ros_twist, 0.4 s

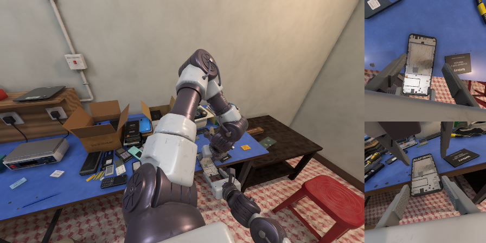R 329 429 12, 0 92 -39, 100 0 0, 75. L 339 503 39, 4 42 -90, 100 -9 0, 86. Camera 78 89 579, 22 80 -55, 96 -27 0

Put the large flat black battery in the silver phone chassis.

right_twist: {linear: {x: 0.000, y: 0.000, z: 0.000}, angular: {x: 0.00, y: 0.00, z: 0.00}}
right_gripper: {position: 0.068}
left_twist: {linear: {x: 0.065, y: 0.010, z: 0.016}, angular: {x: 0.02, y: -0.01, z: -0.69}}
left_gripper: {position: 0.074}
